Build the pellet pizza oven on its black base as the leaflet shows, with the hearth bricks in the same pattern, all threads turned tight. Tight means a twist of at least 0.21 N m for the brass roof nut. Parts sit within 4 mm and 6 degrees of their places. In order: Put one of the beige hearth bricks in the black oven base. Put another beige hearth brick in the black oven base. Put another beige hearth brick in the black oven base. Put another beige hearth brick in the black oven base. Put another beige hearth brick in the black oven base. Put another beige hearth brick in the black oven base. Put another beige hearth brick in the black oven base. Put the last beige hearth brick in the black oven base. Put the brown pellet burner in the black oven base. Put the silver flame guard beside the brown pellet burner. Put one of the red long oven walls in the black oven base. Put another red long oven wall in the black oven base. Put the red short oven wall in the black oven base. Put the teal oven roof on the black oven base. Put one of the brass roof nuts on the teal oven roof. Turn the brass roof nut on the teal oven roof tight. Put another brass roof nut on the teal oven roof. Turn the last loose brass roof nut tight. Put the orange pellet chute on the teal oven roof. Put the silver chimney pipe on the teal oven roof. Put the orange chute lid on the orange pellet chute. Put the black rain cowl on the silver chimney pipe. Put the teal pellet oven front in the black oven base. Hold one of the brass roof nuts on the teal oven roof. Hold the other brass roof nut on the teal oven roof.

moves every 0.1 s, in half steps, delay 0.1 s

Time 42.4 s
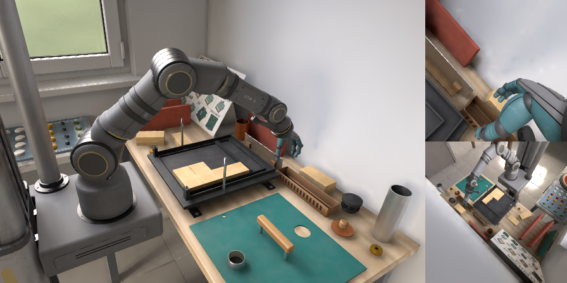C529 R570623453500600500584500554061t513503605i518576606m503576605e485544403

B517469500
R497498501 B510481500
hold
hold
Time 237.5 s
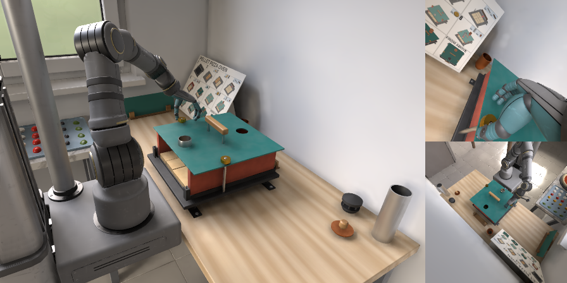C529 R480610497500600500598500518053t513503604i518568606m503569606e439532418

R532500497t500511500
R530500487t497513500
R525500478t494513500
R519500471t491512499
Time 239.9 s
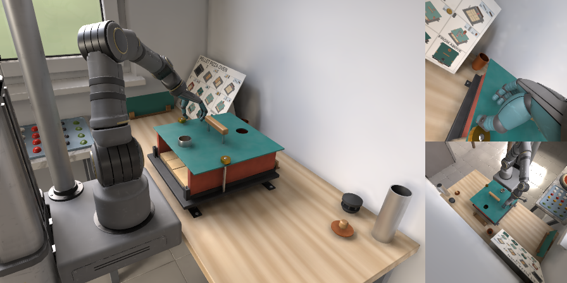C529 R485610496500600501598500517038t522518604i518568606m503569606e441532418

R485502474t488495500
R479502482t488491500
R473500492t491488500e489498491
R473502501t495486501
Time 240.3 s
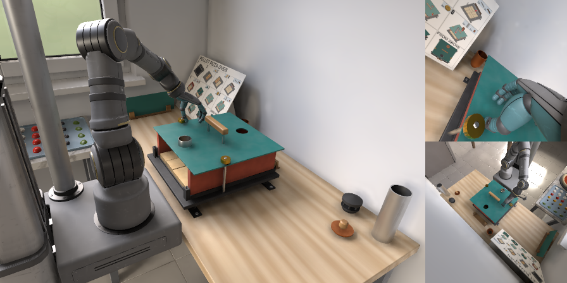C529 R484610492500600500598500518036t509520603i518568606m503569606e441531415

R475500511t500487501
R481500518t504489501
R493500521t505494500
R501500522t507498500
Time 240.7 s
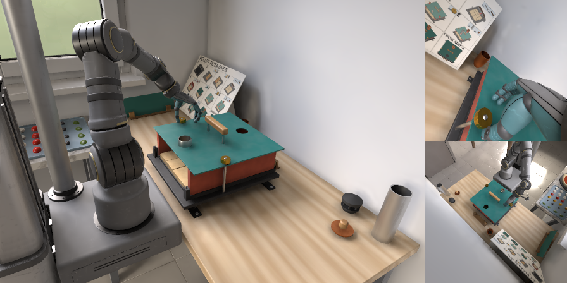C529 R480610494500600500598500518051t506505604i518568606m503569606e439531415

R510500522t506501500
R518500519t506504501
R525500513t506506501
R530500507t504508500
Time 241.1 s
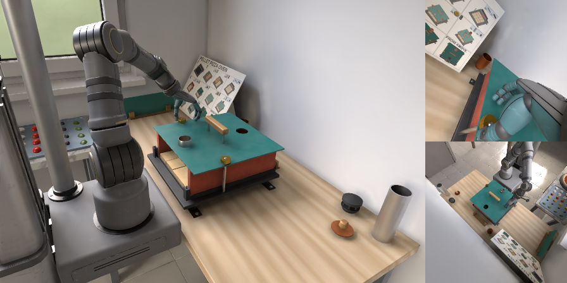C529 R481610497500600500598500518055t513501604i518568606m503569606e438533419

R534498498t502511500
R536498492t499513500
R536498494t496513500
R529500500t494512500
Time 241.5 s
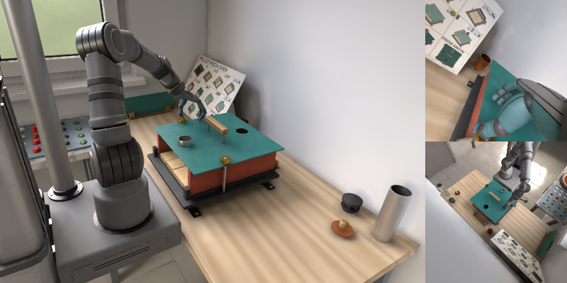C529 R485610498500600500598500518046t521510604i518568606m503569606e439533420

R504500511t492507500
R477500523t495500500
R454500515t498496500
R444500497t499495501
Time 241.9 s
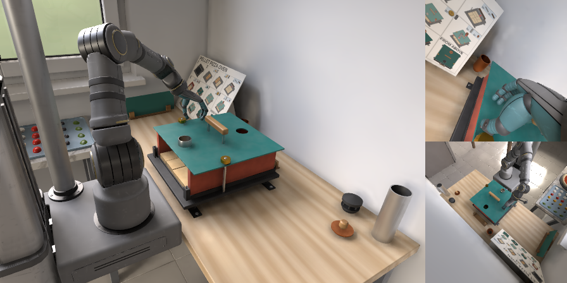C529 R484610500500600500598500518042t513514604i518568606m503569606e439534422

R448500470t500496500
R458500453
R473500457
hold
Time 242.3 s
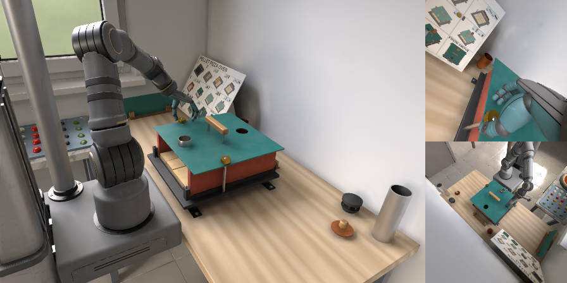C529 R476610496500600501598500518046t513510604i518568606m503569606e438533418

hold
R502498496
hold
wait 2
R503502499t500503500i500497500m500497500
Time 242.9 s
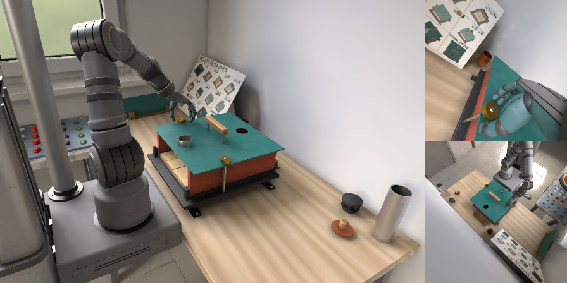C529 R475610494500600500598500518046t513510604i518568606m503569606e438531415

R500504500500494500500t500504500i500498500m500499500
R502504501500456500500t501513499i500492499m500496499
R502502501500414500500t500503500i500497500m500496500
R503500497500384500500t500509499i500493499m500495499
R500500496501374503500t499497500i500501500m500498500
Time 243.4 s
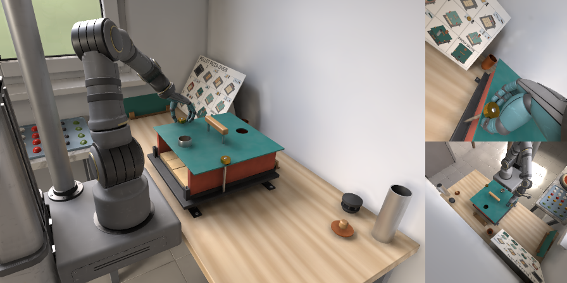C529 R475611494500600500591500542033t513518604i518562605m503565605e443528409

R499498497502398501500
R500496500503436499500
R502496501
hold
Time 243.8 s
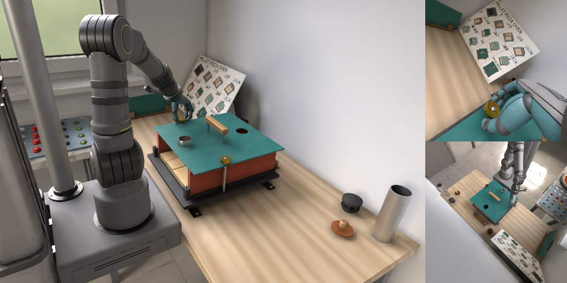C529 R475611494499600500559500580034t513516604i518563605m503563605e449527403

Rt500504500i500496500m500495500
hold
Ri500496500m500495500
Rt500503500i500496500m500495500
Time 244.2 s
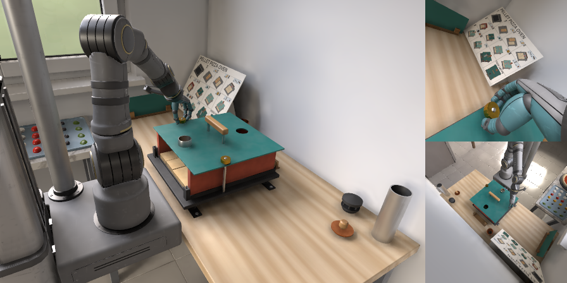C529 R475611494500600500556500583029t513518604i518560605m503560605e449527402

Rt500503500i500496500m500495500
Ri500496500m500495500
Rt500504499m500498499
Rt501515496i499491497m500495498
Rt502525491i499485494m500492496
Rt503526491i499483494m501491496
R503500497499518502500t502522493i499485496m501491497
